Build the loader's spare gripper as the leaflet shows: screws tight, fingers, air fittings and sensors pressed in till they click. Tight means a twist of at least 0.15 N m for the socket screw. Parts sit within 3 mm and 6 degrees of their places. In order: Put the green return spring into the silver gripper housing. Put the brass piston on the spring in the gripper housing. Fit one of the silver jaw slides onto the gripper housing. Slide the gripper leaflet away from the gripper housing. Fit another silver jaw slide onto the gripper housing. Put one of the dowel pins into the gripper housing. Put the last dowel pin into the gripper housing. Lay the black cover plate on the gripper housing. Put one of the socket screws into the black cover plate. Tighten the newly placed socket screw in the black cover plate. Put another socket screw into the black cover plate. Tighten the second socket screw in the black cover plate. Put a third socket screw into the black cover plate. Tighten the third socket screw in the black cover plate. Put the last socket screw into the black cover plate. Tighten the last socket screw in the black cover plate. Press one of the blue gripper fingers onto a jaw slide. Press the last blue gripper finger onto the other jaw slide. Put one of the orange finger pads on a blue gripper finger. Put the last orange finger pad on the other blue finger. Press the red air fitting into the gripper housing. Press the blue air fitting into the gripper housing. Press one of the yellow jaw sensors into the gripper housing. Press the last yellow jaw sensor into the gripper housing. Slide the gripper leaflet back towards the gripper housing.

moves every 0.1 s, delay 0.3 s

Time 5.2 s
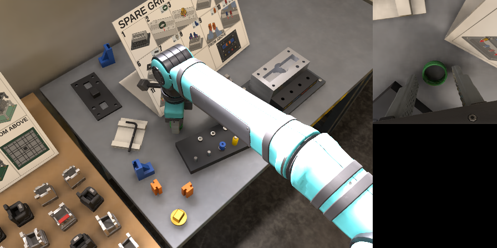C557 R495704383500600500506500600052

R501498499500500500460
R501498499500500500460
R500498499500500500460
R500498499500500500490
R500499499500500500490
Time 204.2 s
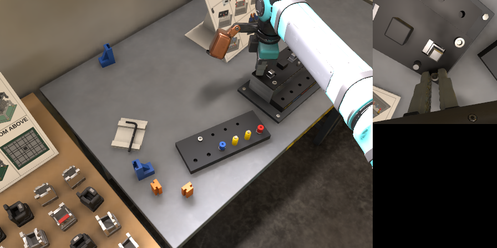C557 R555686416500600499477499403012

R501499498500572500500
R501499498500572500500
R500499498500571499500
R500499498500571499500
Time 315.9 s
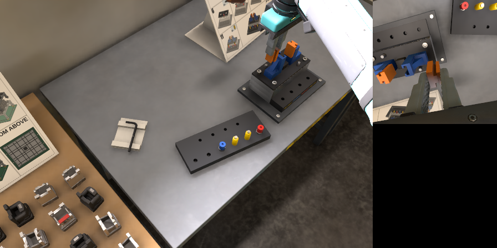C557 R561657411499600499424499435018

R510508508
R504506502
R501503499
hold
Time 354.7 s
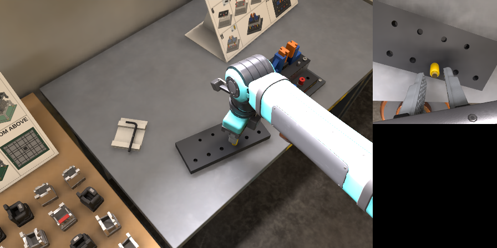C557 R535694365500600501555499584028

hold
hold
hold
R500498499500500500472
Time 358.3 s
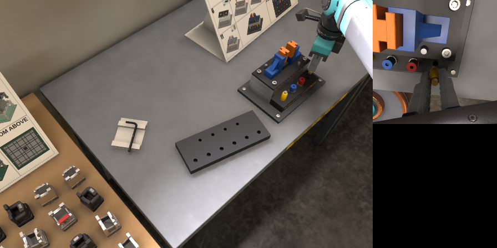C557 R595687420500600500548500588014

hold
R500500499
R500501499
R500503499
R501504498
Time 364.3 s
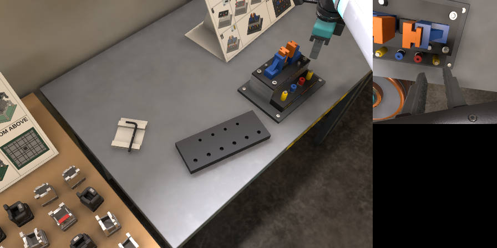C557 R590668422510599497539499592025

R454481516495480476500
R454485517496479475500
R454489518498479475500
R454491518500479475500
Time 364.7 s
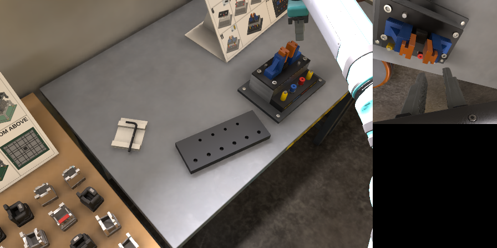C557 R578659426532594494520499598025

R453493518501479475500
R452494519503479475500
R452495520504479475500
R452496521506479475500
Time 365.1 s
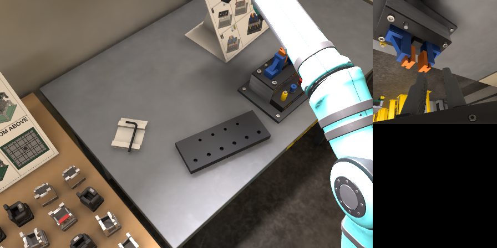C557 R563656433558582502497499600025

R451496521507479476500
R450499521508478476500
R449500521510478477500
R449503521511478478500
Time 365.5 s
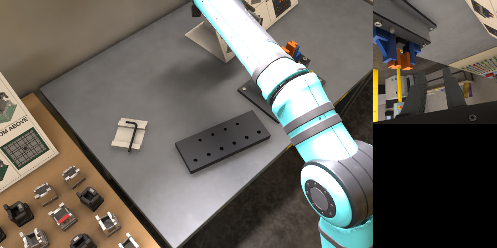C557 R545654440577559524470499596025

R448507521513479479500
R449513521513480480500
R454520518512482483500
R464525514511485486500
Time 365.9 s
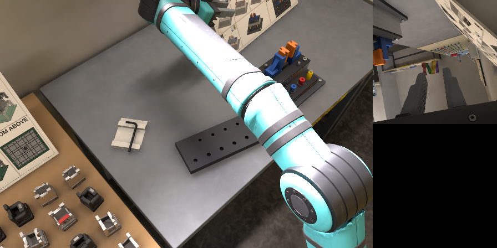C557 R528655448580535549448500586025

R476526508507489491500
R488522504504494495500
R495513501
R499506499501499500500
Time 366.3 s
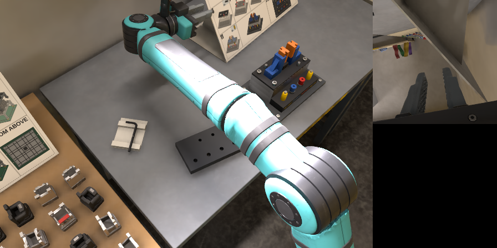C557 R516661453575516564435500576025

hold
R500499498
hold
R500498499500500500505
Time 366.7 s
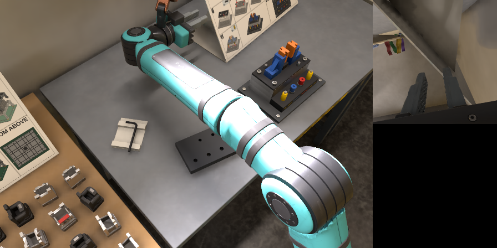C557 R514666453573512567432500573025

R501498499498500498500
R501498499495499495500
R502499500491499492500
R502500501488498489500
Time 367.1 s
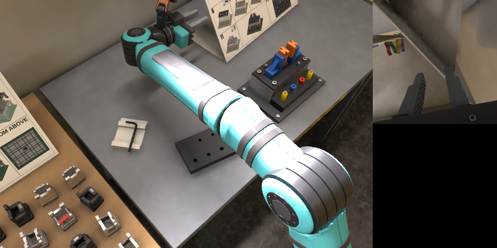C557 R514666454573512567432500573030

R503500501486498487500
R504500501484498485500
R504499501484498485500
R504499501484498486500
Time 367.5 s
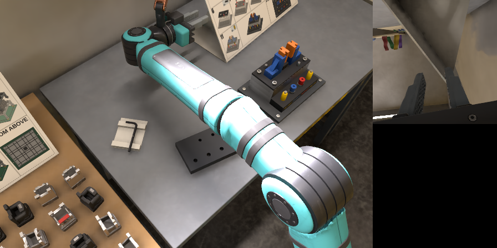C557 R514667454573512567432514572030

R503499501486498487500
R503499501488498489500
R504499503491498492500
R508500506
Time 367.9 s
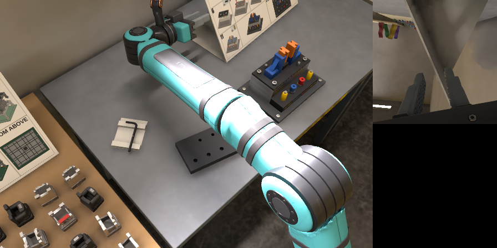C557 R515667455574512567434538565030

R513500510
R517501513
R517501514
R516501513
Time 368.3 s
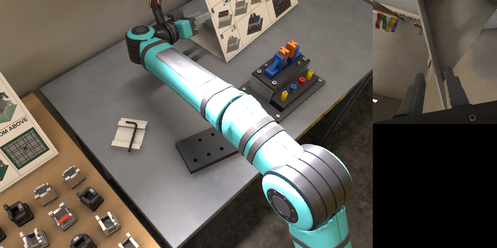C557 R518668457573512567437550560030

R512500509
R508499505
hold
hold
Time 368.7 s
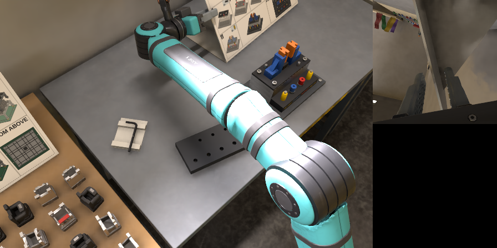C557 R523669462573512567437550560030

hold
R500498499500500500470
hold
hold
hold
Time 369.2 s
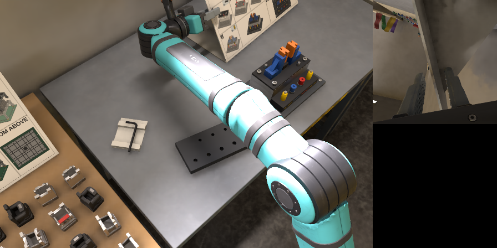C557 R524669462573512567437550560030

R500499498
hold
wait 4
R499499497
R495499493
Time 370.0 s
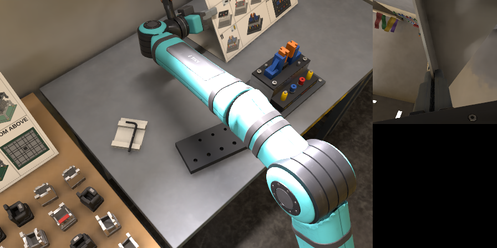C557 R524669462573512567437550560003

R490499488
R486499484
R484499483
R485499482
R485499482
R484499481
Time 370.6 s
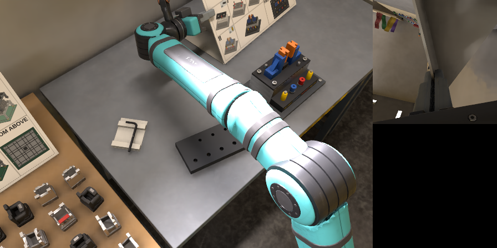C557 R521669460573512567437550560003

R482499480
R479499477
R476499473
R473499471
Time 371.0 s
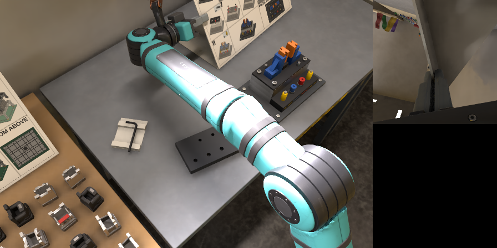C557 R516669455573512567437550560003

R473499470
R472499470
R473499470
R473499470
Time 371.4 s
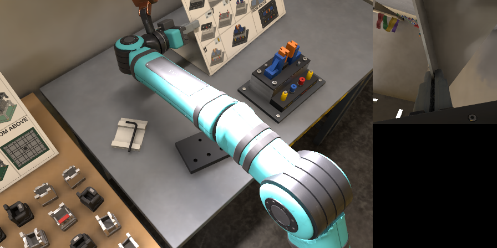C557 R508669446573512567437550560003

R473499471
R473499471
R473499470
R473499470
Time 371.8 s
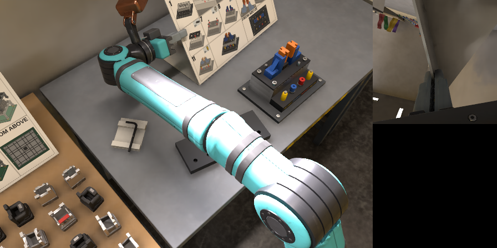C557 R500669438573512567437550560003

R473499470
R473499470
R473499471
R476499474
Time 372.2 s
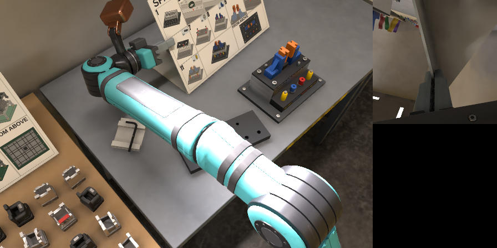C557 R491669428573512567437550560003

R479499477
R483499480
R484499481
R485499483
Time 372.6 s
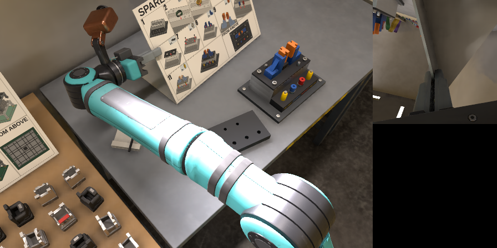C557 R481669418573512567437550560003

R485499483
R486499483
R486499484
R490499489
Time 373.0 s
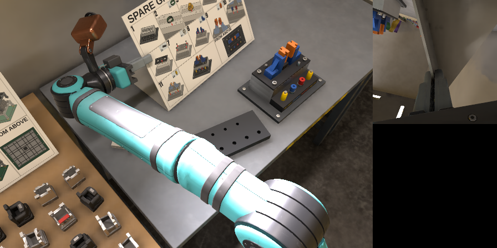C557 R476669413573512567437550560003

hold
hold
hold
R501499499501500500527
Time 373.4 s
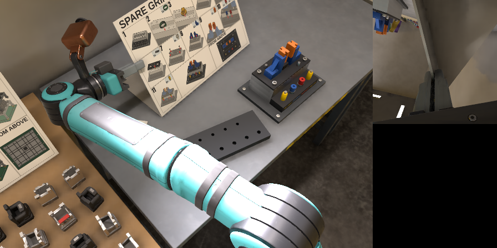C557 R472669408573512567437550560003

hold
hold
R501498499500500500500
hold
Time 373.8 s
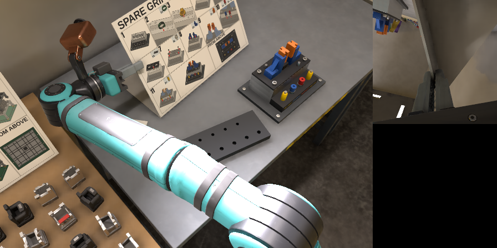C557 R471669408573512567437550560026

hold
R500498499
R496498495
R492497491
R487496486
R484496484
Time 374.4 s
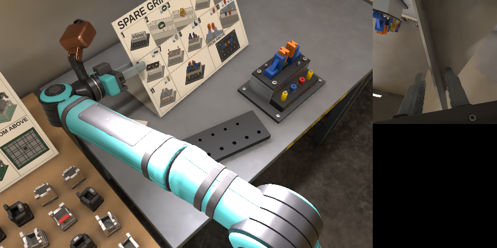C557 R471669408573512567437550560030

R484496484
R487496486501500501500
R491497490504500503500
R495497494507501506500
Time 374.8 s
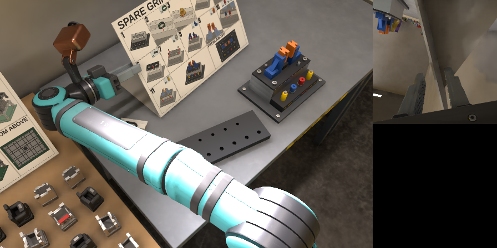C557 R467668404573512567437550560030

R497498496511502510500
R498498497513502512500
R498498497515503514500
R498498496516503515500
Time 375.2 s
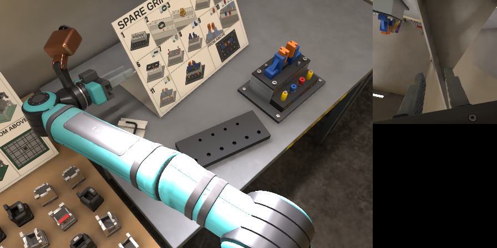C557 R464667401573512567436544562030

R498498497517503515500
R498498496516502514500
R498498497514502512500
R498498497511502510500
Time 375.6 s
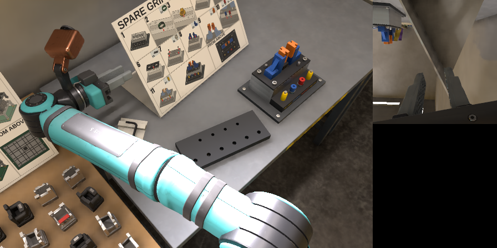C557 R463667400573512567432523570030

hold
hold
hold
hold
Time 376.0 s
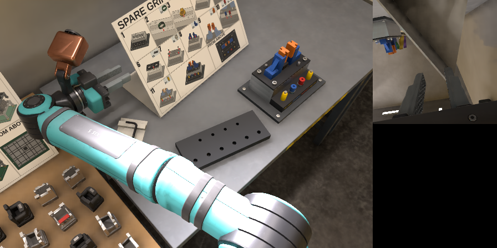C557 R462667399573512567432502574030

R506494494498500502540
R512488487497500504540
R521479477494500508540
R527472469491500510540
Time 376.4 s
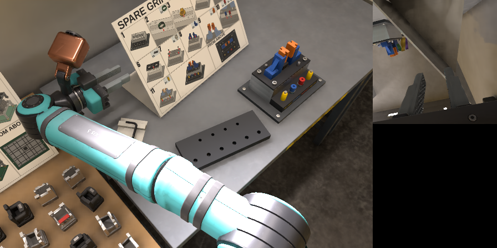C557 R462667399573512567433500574030

R531468463489500512537
R533466460488500513500
R534465459488500513500
R534466460488500513500
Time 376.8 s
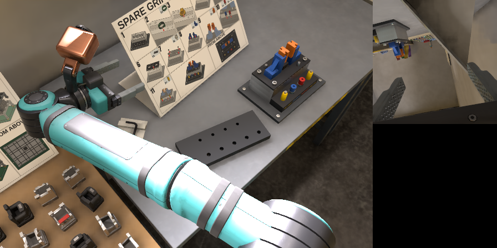C557 R468661392572522566433500574104

R531468463489500512500
R527472468491500511500
R521478475493500508500
R515484482495500506500
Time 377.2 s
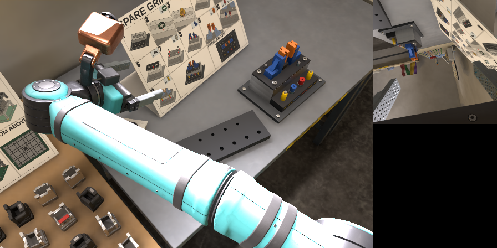C557 R480649377567543561432500574110

R509491490
hold
hold
hold
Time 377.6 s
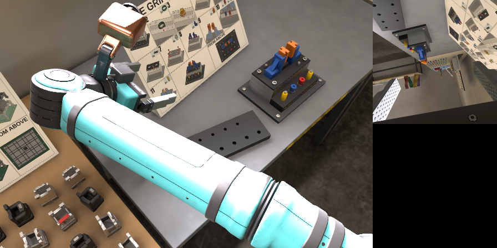C557 R485643371563551558432500574110

hold
R501498499
hold
hold
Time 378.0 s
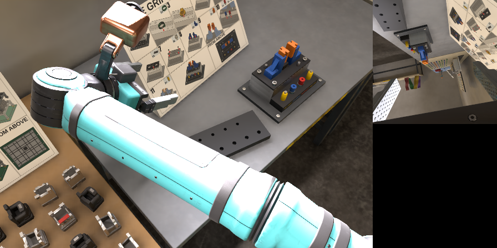C557 R486643370563552558432500574110

hold
hold
hold
hold
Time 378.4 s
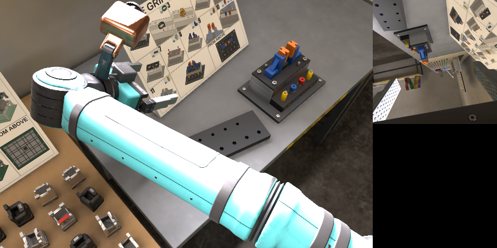C557 R486643370563552558432500574110

done
